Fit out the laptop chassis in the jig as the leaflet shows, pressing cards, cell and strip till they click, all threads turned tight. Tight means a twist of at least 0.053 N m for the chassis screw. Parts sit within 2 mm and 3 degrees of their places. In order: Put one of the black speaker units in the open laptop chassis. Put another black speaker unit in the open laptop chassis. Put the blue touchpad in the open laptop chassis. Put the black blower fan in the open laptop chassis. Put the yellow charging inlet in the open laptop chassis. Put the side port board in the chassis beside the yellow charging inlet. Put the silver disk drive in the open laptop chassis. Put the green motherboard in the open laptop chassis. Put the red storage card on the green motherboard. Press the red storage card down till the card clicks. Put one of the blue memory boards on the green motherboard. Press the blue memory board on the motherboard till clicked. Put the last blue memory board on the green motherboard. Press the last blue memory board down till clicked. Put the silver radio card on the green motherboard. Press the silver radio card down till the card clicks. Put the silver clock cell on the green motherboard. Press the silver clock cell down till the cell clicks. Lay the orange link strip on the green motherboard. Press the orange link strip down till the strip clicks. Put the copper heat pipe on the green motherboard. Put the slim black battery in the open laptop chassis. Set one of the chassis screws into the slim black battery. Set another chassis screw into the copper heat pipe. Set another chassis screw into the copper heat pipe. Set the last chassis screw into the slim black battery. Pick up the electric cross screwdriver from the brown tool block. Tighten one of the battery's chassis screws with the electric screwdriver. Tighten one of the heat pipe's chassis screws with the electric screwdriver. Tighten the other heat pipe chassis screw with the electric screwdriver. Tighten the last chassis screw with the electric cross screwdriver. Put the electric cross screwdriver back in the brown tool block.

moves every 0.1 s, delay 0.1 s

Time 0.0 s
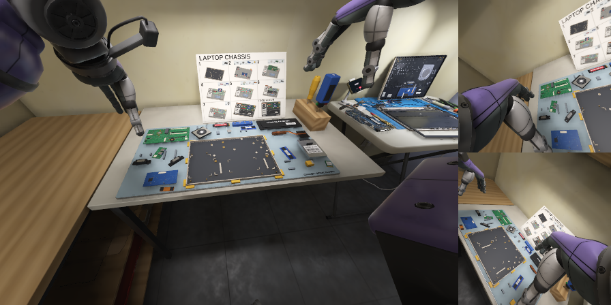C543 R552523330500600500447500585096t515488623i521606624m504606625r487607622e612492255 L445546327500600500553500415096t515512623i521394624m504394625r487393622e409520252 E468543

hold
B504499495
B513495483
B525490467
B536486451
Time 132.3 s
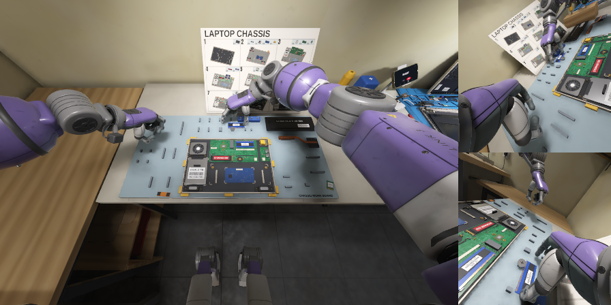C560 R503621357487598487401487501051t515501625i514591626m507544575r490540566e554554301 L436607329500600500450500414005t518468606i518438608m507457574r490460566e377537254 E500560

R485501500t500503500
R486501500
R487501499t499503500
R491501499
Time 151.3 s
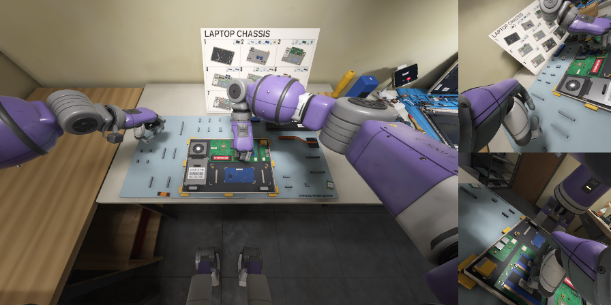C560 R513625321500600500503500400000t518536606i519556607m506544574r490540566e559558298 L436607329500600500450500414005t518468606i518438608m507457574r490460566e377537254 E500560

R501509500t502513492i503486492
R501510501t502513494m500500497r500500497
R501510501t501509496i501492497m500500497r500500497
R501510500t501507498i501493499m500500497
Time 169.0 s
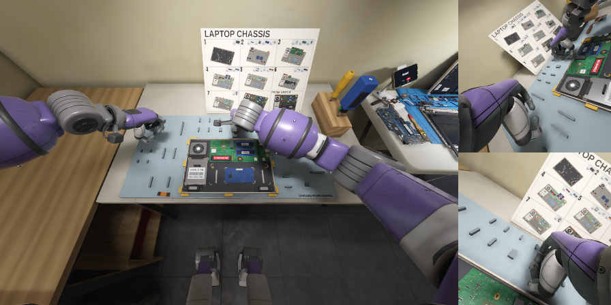C560 R504626350492600501501500600006t518531606i518561607m507543571r490540563e571576283 L436607329500600500450500414005t518468606i518438608m507457574r490460566e377537254 E500560

Rt500504499i501495499m500500497
Rt500504498m500500497r500500497
hold
R500496500t500505497m500500497r500501498
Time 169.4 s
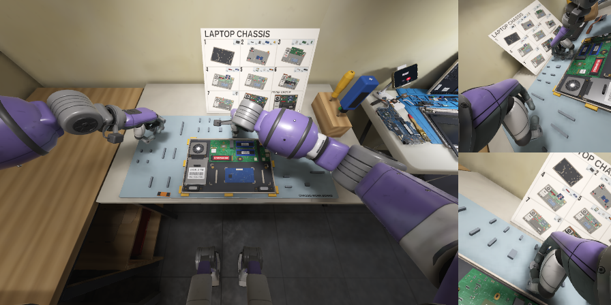C560 R504626350492600501501499600005t518531607i518560607m506543568r490540560e571576283 L436607329500600500450500414005t518468606i518438608m507457574r490460566e377537254 E500560

R500488499
R501483490t501506497i501495498m500500497r500501498
R504484474e515499495
R507490459e521502487
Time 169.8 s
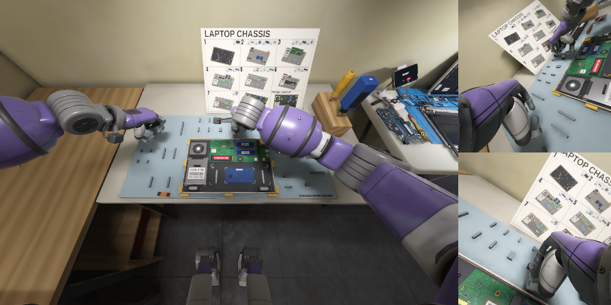C560 R504621347492600501501499600005t518532607i519560608m506543565r490541558e573575283 L437607329500600500450500414005t518468606i518438608m507457574r490460566e377537254 E500560

R509495448m500501499r500501499e523506481
R509500446e521508478
R508504447e519509477
R506507458e514507480
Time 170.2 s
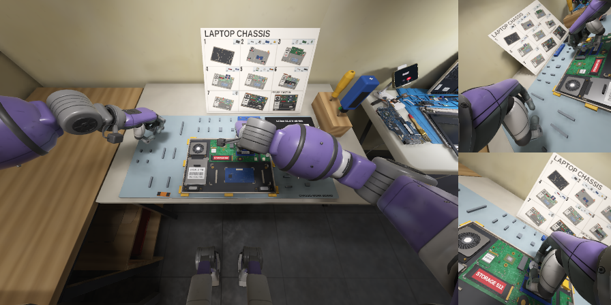C560 R508619326492600501501499600005t518532607i519560608m506544564r490542557e582577275 L436607329500600500450500414005t518468606i518438608m507457574r490460566e377537254 E500560

R504513471
R502513486
R501509494
hold
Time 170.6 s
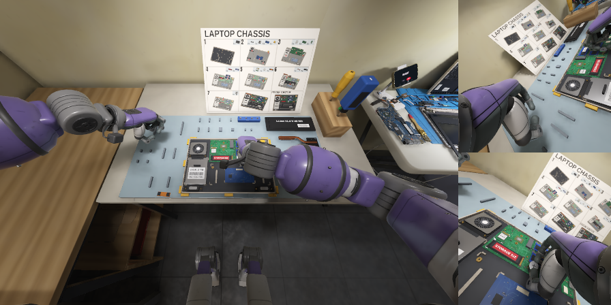C560 R509623316492600501501499600006t518532607i519560608m506544563r490542557e586580269 L436607329500600500450500414005t518468606i518438608m507457574r490460566e377537254 E500560

hold
hold
R500499501498500496500
R500499501496501493500
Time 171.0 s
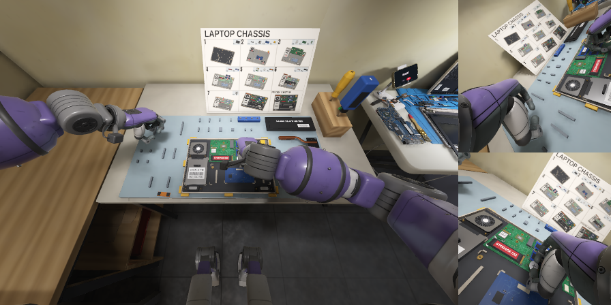C560 R510624315493600500501500600006t518532607i519560608m506544563r490542557e586580268 L437607329500600500450500414005t518468606i518438608m507457574r490460566e377537254 E500560

R499499501494501491500
R499499501494501491500
R499499501494501490500
R499500501494501490500
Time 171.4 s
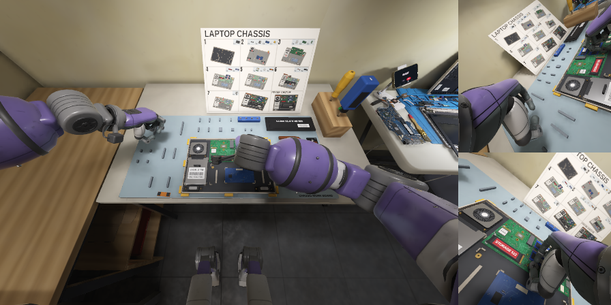C560 R510623315505600492503507600006t518532607i519560608m506544563r490542557e580580273 L437607329500600500450500414005t518468606i518438608m507457574r490460566e377537254 E500560

R499499501494501491500
R500499500495500493500
R500499501497500496500
R500500500499500498500
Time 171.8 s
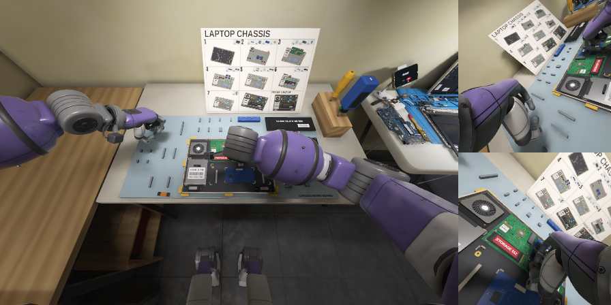C560 R510623315516597485505515599006t518532607i519560608m506544563r490542557e574580277 L437607329500600500450500414005t518468606i518438608m507457574r490460566e377537254 E500560

hold
hold
R501501500500500504500
R501503500500500507500
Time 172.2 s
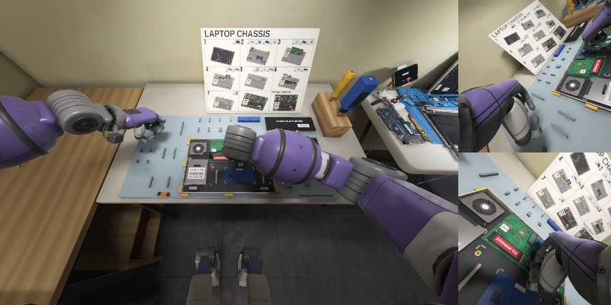C560 R510623315517597485505515599006t518532607i519560608m506544563r490542557e573580278 L436607329500600500450500414005t518468606i518438608m507457574r490460566e377537254 E500560

R501503500
R501503500501500502500
hold
hold
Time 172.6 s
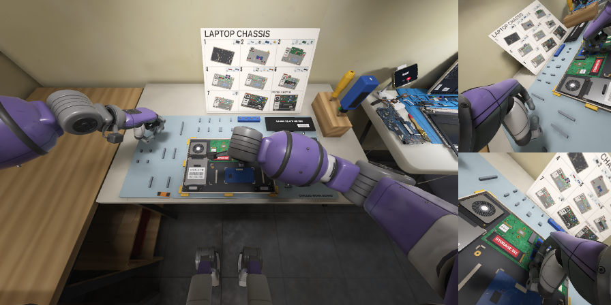C560 R510624315511598485504514599005t518532607i519560607m506544563r490542557e576580276 L436607329500600500450500414005t518468606i518438608m507457574r490460566e377537254 E500560

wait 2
Rt500505497i500496499m500501499r500501499
Rt500502499i500499500m500500499r500500499
Rt500499500i500501500m500499500r500499500
Rt500498500m500499501r500499501
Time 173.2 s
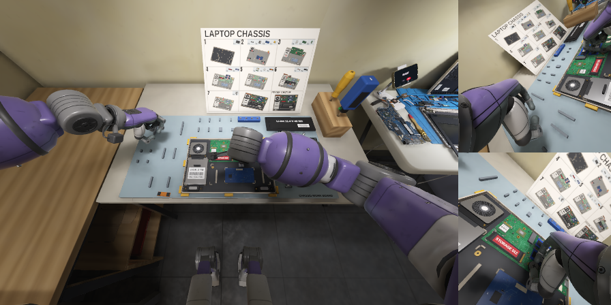C560 R510624315511598485504514599006t518532607i518560608m506545563r490543556e576580275 L436607329500600500450500414005t518468606i518438608m507457574r490460566e377537254 E500560

Rt500497500i500502500r500500501
Rt500497500i500503500
Rt500497500i500505500
hold
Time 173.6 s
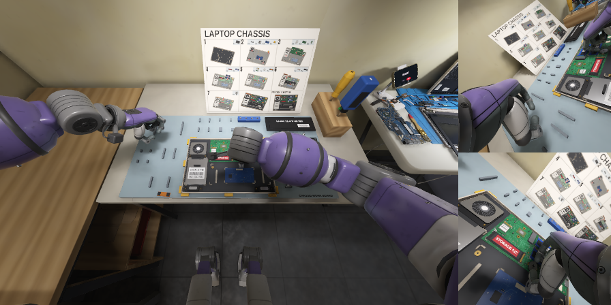C560 R510624315511598485504514599009t518528607i519562607m506544564r490542557e576580275 L436607329500600500450500414005t518468606i518438608m507457574r490460566e377537254 E500560

Ri499505501
Ri499505501
hold
Ri499505502
R500499502i500506502
R500497502e501496504
R500494502
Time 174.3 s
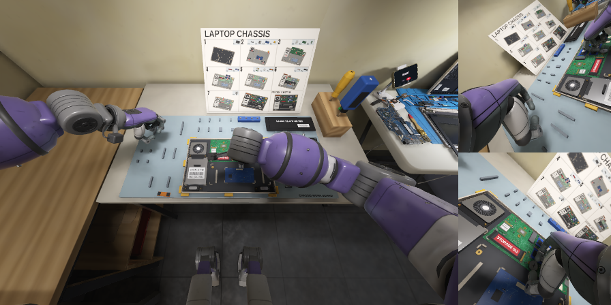C560 R510624315511598485504515599012t518527607i518563607m506544564r490542557e576581275 L437607329500600500450500414005t518468606i518438608m507457574r490460566e377537254 E500560

Ri499506502
hold
hold
R500499502503500500500
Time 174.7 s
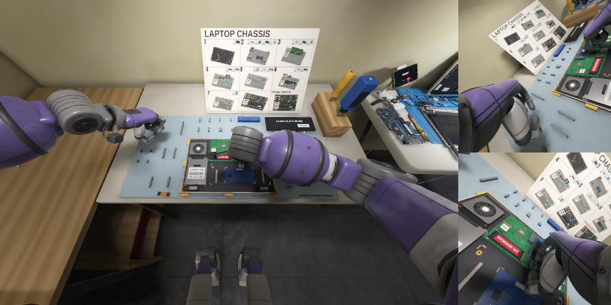C560 R510623315511598485504515599012t518527607i519564607m506544564r490542557e577580276 L436607329500600500450500414005t518468606i518438608m507457574r490460566e377537254 E500560

R500499502506500500500
R501500502508500500500i499506502
R501500502508501500500
R501501501507501500500
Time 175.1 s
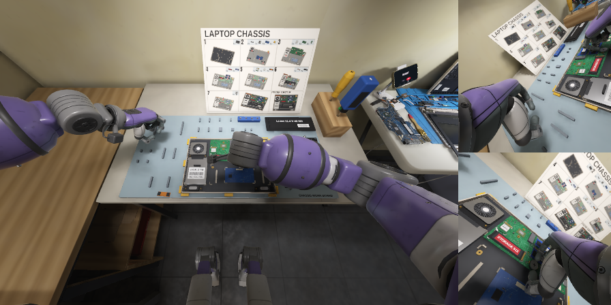C560 R510623315511599491503509600012t518527607i518565607m506544564r490542557e577580275 L436607329500600500450500414005t518468606i518438608m507457574r490460566e377537254 E500560

R500501501506500500500
R501501502504500500500
R501501502
R501501502
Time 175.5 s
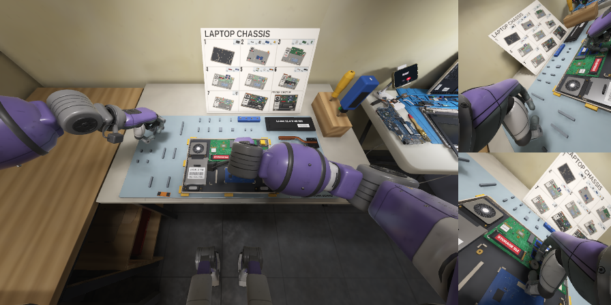C560 R510624315511599499503500600012t518527607i518565607m506544564r490542557e578581274 L437607329500600500450500414005t518468606i518438608m507457574r490460566e377537254 E500560

Ri499506502
R501501503
hold
hold
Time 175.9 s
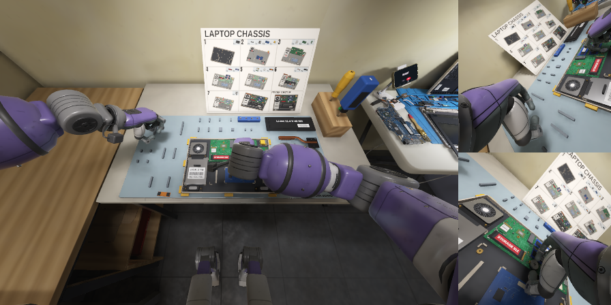C560 R510624315511599499504500600012t518527607i518565607m506544564r490542557e578581274 L436607329500600500450500414005t518468606i518438608m507457574r490460566e377537254 E500560

hold
R501499502
R501499500
hold
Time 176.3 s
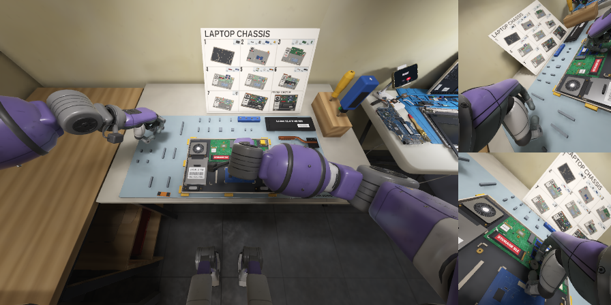C560 R510624315511599499503500600013t518527607i518565607m506544564r490542557e578581273 L436607329500600500450500414005t518468606i518438608m507457574r490460566e377537254 E500560

R501500500i499505502
hold
hold
Ri500503501
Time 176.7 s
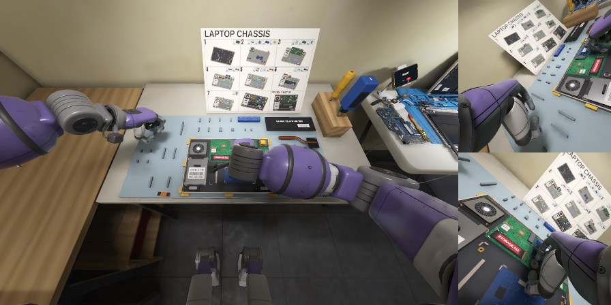C560 R510624314511599499504500600014t518527607i518567608m506544564r490542557e578581273 L437607329500600500450500414005t518468606i518438608m507457574r490460566e377537254 E500560

hold
R500499501i500502501
hold
R500498501
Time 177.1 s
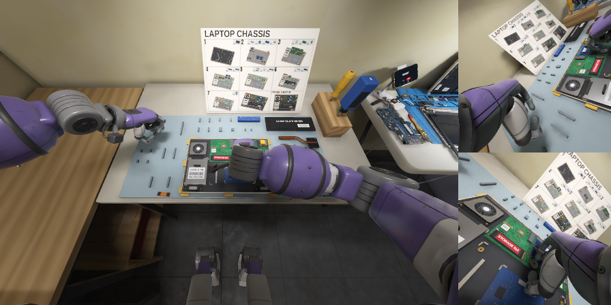C560 R510624314511599500504500600014t518527607i518568609m506544564r490542557e578581273 L436607329500600500450500414005t518468606i518438608m507457574r490460566e377537254 E500560

R500498500i500498499m500500501r500500501
R500498500t500501500m500500503r500499503
Ri500497499m500500506r500499505
R500499500m500499507r500498506
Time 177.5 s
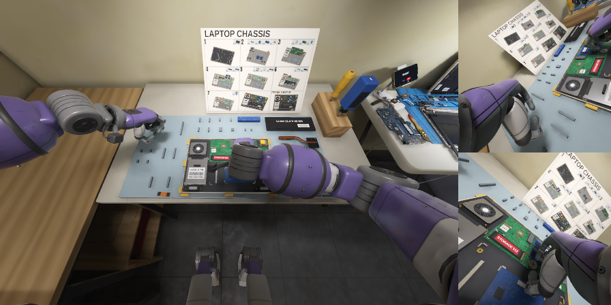C560 R510623314511599500504500600013t518527607i518567608m506544565r490542559e578581273 L436607329500600500450500414005t518468606i518438608m507457574r490460566e377537254 E500560

Rt499500499m500500506r500499505
Rm500500504r500499504
R500500500500500501500t500502500i500497500m500500503r500500503
R500500501500500502500t500504500i500495500m500500502
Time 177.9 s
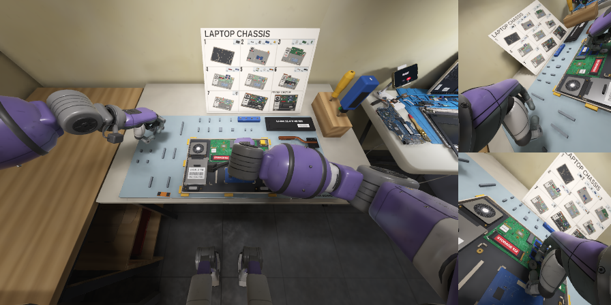C560 R510623314511599500504500600012t517527606i518566608m506543573r490540565e578581273 L436607329500600500450500414005t518468606i518438608m507457574r490460566e377537254 E500560

R500500501500500504500t500505500i500495500
R500500502500500505500i500495500
R501500503501501506500i500495500
R501500503501501506500t500502500
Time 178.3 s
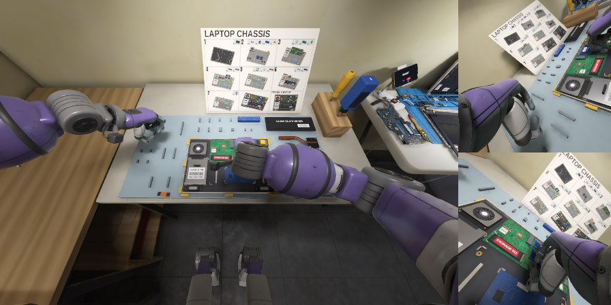C560 R510623315505600500504500600004t517532606i518560608m506543574r490540566e580581272 L437607329500600500450500414005t518468606i518438608m507457574r490460566e377537254 E500560

R500501501500500505500t500502500
R500502501t500503500
R500503501t500503500
R500504500t501503498i501496498r500500499
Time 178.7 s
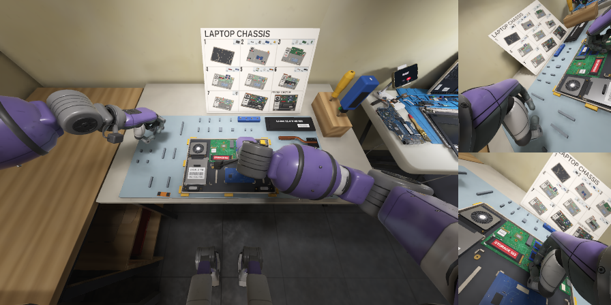C560 R510624316500600500504500600000t517535607i518557608m506543574r490540566e582581270 L436607329500600500450500414005t518468606i518438608m507457574r490460566e377537254 E500560

R500505499t500501500i500500499r500499500
R500506499t500501499i500498499
R500507499t501505498i501495498m500500497r500500498
R500509499t501509496i502491496r500500497
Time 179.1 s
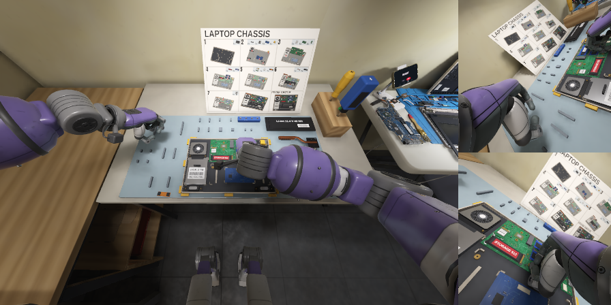C560 R510625316500600501504499600000t517537605i519555606m506543574r490540566e582581270 L436607329500600500450500414005t518468606i518438608m507457574r490460566e377537254 E500560

R500510499t502510495i502490495m500500497
R500510498t501506498i501494498m500500497r500500497e501500500
R500510498t501504499i500496500m500500497r500500497
R501510498t501503500i500497501m500500497
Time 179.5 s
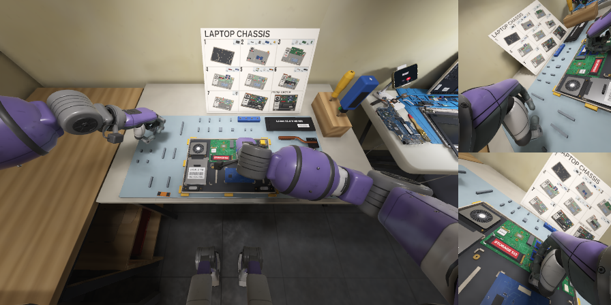C560 R510625316499600501504499600000t518541603i521552604m507543570r490540562e582581270 L436607329500600500450500414005t518468606i518438608m507457574r490460566e377537254 E500560

Rt500502500i499498501m500500497r500500497
Rt500501501i499499502m500500497
Ri499500502m500500497r500501497
R501508498t501500501 L500500499500501500500t500503500i499497500
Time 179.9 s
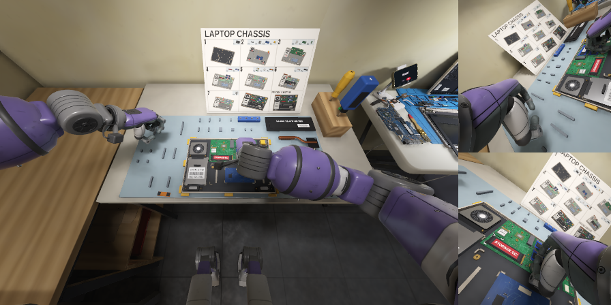C560 R510625316499600501504499600000t517540603i520552604m507544566r490540559e583581271 L437607329500600500450500414005t518468606i518438608m507457574r490460566e377537254 E500560

R502499498t501498502i500502503m500500501r500500501 L502502491500503500500t499509500i498492500
R505489498t501495503i499507503m500500502r500499505 L504505480499506499500t499513501i498487500
R517480503500497500500t500493503i498509503m500500507r500499506 L506507470499513499500t498510500i499488500
R530475507500494500500m500499507r500500506 L507507465498521498500t498507500
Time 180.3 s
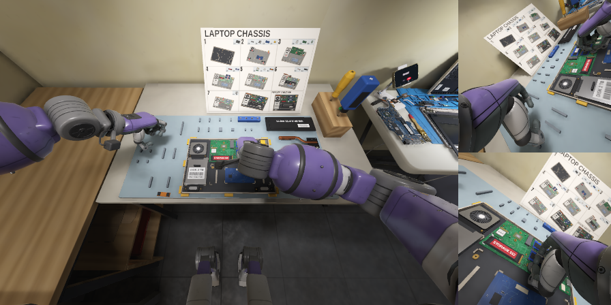C560 R511623315500600500504500600000t518538605i519556607m507543567r490540561e583581270 L438608323501600500444500417020t517478607i517428608m507457574r490460566e377537251 E500560

R537480509500491500500i499504501m500500506r500501504e540471493 L507507464498527498500
R537487509500488500500t500498500e540469489 L507507467497530497500t500502500
R536490509500486500500r500500501e538468485 L507508468496532497500
R534491509500486500500m500501501 L506507469496533498500
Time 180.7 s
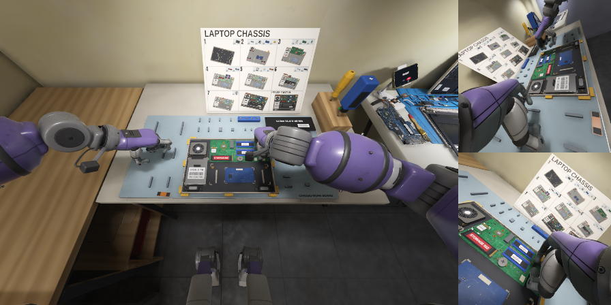C560 R526615319500600500489500599005t518533606i518562608m507543573r490540566e598570267 L440611309503600496417500445027t515482606i517423608m507457574r490460566e375535246 E500560

R534492509500486500500 L507507467496534498500
R533494508499485500500 L508507467496533499500
R534492509500485500500 L508509465496529499500
R536492509500486500500 L507512464496525500500
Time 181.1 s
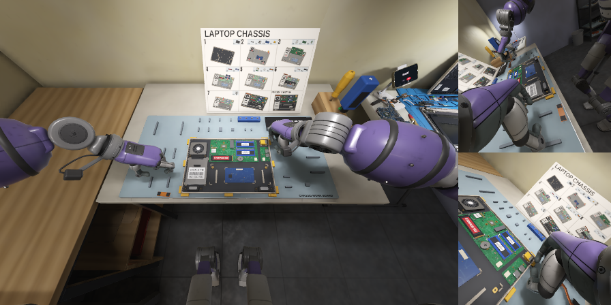C560 R540612323500600500468500595005t518532606i518562608m507544574r490540566e611557260 L443614295501600490401500489027t516482606i517423608m507457574r490460566e375537248 E500560

R538492509500488500500 L506515471497516500500
R538492510500490500500 L504515481499508500500e502503504
R535492509500493501500 L502511490
R529493507500496501500 L501506497
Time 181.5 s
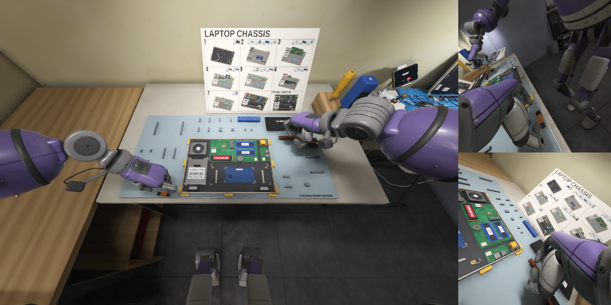C560 R556608327500600501453500588005t518532606i518562608m507544574r490540566e618546253 L445620284499599488400500509027t516482606i517423608m507457574r490460566e376539249 E500560

R517496504
hold
hold
hold
hold
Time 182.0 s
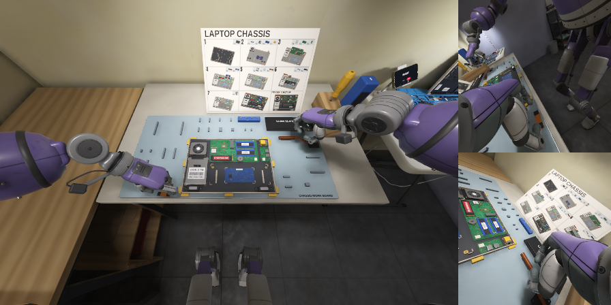C560 R562607328499600500451499587005t518532606i518562608m507544574r490540566e620543250 L445621284499599488400500509027t516482606i516423608m507457574r490460566e376539250 E500560

hold
hold
R499501500
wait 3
L500508500
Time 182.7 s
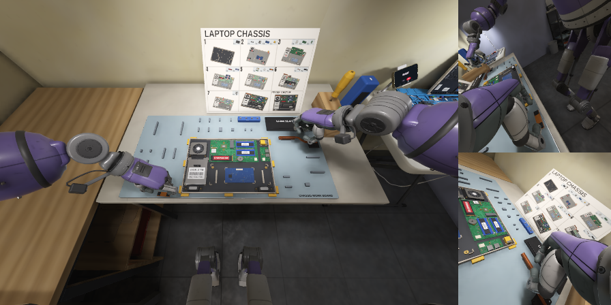C560 R561607328499600500451499587005t518532606i518562608m507544574r490540566e620543250 L445621284499599488400500509027t516482606i516423608m507457574r490460566e376539250 E500560

L499515500499501500500
L500516500
L500513500
hold
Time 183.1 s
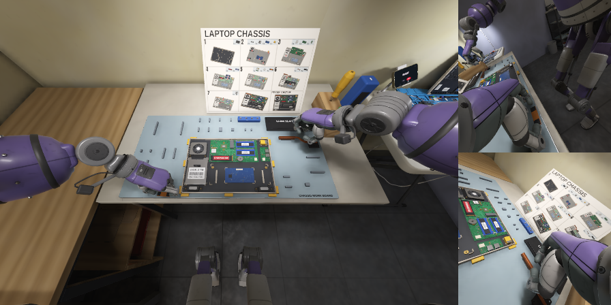C560 R561607328499600500451499587005t518532606i518562608m507544574r490540566e620543250 L445626284499599487400500510027t516482606i516423608m507457574r490460566e377541251 E500560

hold
L500502500
hold
Lt501498500i500503500
Lt501495500i500505500
R500500500
Li500505500
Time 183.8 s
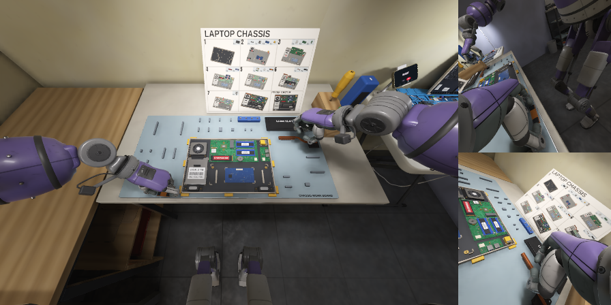C560 R561607328499600500451499587005t518532606i518562608m507544574r490540566e620543250 L445627284499599487400500510026t516482606i517425608m507457574r490460566e377542252 E500560

Li500504500
Lt500501500i500501500
Lt500498500i501503499m500500499r500500499
Lt500495499i501505498m500500497r500500497
Lt500494499i501506498
Li501507498m500500497r500500497
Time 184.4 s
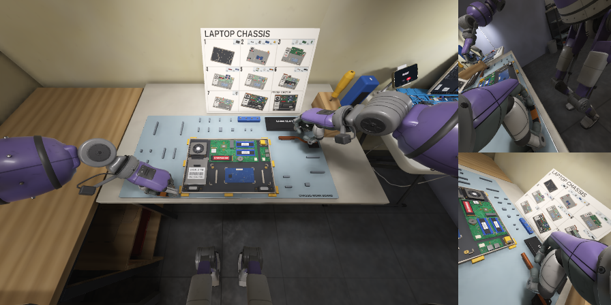C560 R561607328499600500451499587005t518532606i518562608m507544574r490540566e620543250 L445627284499599487400500510023t517480606i517428608m507457572r490460564e377542252 E500560

Lt500494499m500500497r500500497
Lm500500497
Lm500500497r500500497
L501500499
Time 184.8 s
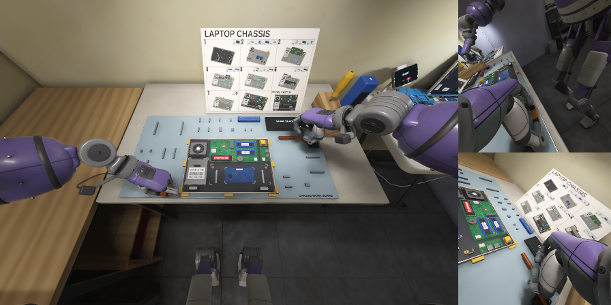C560 R561607328499600500451499587005t518532606i518562608m507544574r490540566e620543250 L445627284499599487400500510023t517480606i517428608m507457569r490460561e377542252 E500560

L501494499m500500497r500499497
L503486500
L512480505
L525480510t500495498i500505498m500499497r500499498
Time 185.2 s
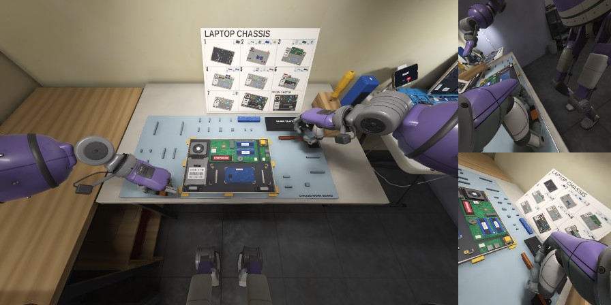C560 R561607328499600500451499587005t518532606i518562608m507544574r490540566e620543250 L446623284499599487400500510023t517480607i517428608m507457566r490459558e377541251 E500560

L538487515500499500500t500497499i500503499m500499498r499498499
L547493519m500499500r500499501e518512537
L551497520500499499500m500500502e524514541
L551499520500498499500i501504499r500501502e527514540
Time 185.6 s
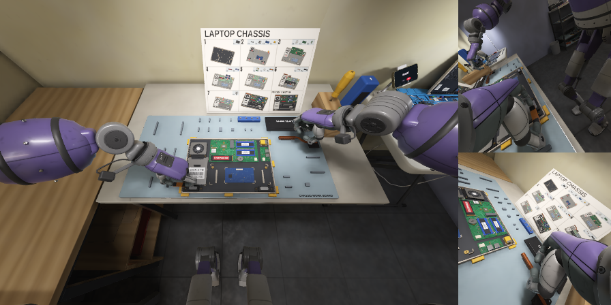C560 R561607328500600500451500587005t518532606i518562608m507544574r490540566e620543250 L463619291499599487400500509023t517480607i517428608m507456564r490457557e382544261 E500560

L550500519500498499500t500496499i501505499e529514537
L550500519500498499500t500496498r500500499e533513536
L550499520500498499500t500495498i501506498m500500498e535512533
L550500519500498499500t500494498r500499498e537511531
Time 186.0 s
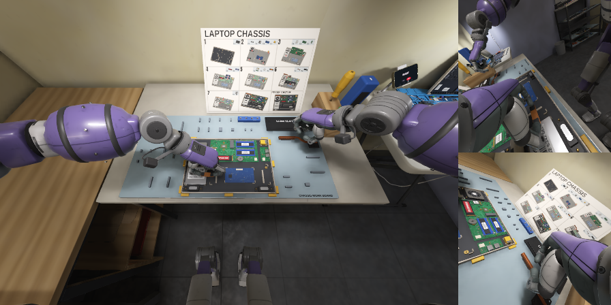C560 R561607328500600500451499587005t518532606i518562608m507544574r490540566e620543250 L484618299500599486400501506023t517480607i517428608m507456566r490458558e394550277 E500560

L551500520500498499500i501507497m500499498e539510529
L550500520500498499500e541508526
L550500520501498499500e543507524
L550501519501498499500m500500499e544506520
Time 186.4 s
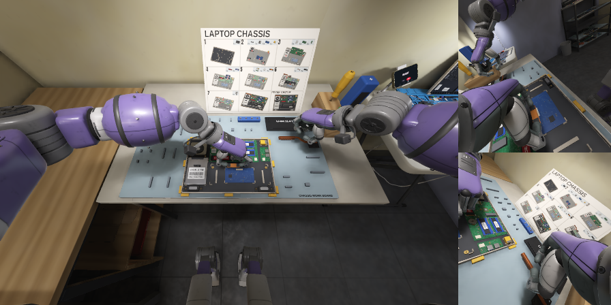C560 R561607328500600500451499587005t518532606i518562608m507544574r490540566e620543250 L505619307501599485400502503023t517480607i517428608m507455563r490457556e412554290 E500560

L548503518e545507517
L542505516e542506512
L529510512
L518512507
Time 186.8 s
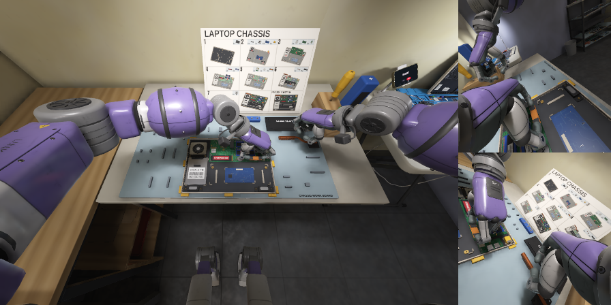C560 R561607328500600500451499587005t518532606i518562608m507544574r490540566e620543250 L524620314502599485400502502023t517480607i517428608m507455562r490457556e430557297 E500560

L507511503
Lt500495498i500506498
Lt500497499i500504499m500500501
Lm500500502r500500501
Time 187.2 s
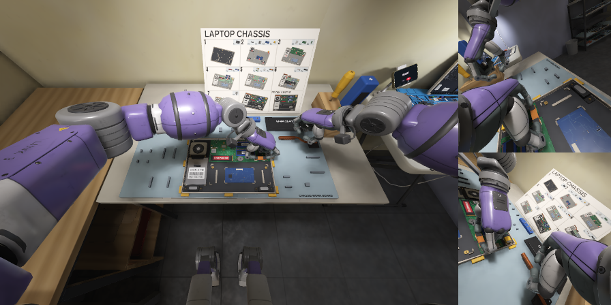C560 R561607328499600500451499587005t518532606i518562608m507544574r490540566e620543250 L527623315502599486400503502023t517480607i517428608m507455562r490457556e436559298 E500560

Lm500501503r500501502
Lm500501503
L500501500499500500500r500501502
L500502500496500500500
